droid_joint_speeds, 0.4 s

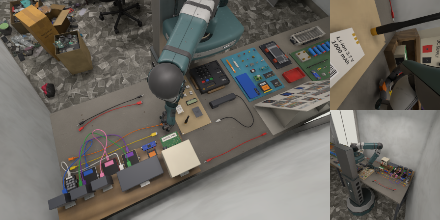R joints 45 83 133 -86 -50, 274 -240 804, -8 -58 -81, 99 -13 0, 4, tips 17 32 106, 18 60 108, 6 43 68. Torso joints 801. Base. Camera 520 -355 1690, -33 18 -93, 40 92 3

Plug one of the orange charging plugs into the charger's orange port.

[0.07, -0.14, -0.03, 0.37, 0.40, 0.97, 0.000, 0.000, 0.000, 0.000, 0.000, 0.000, 0.000, 0.000, 0.000, 0.000, 0.000, 0.000, 0.000]
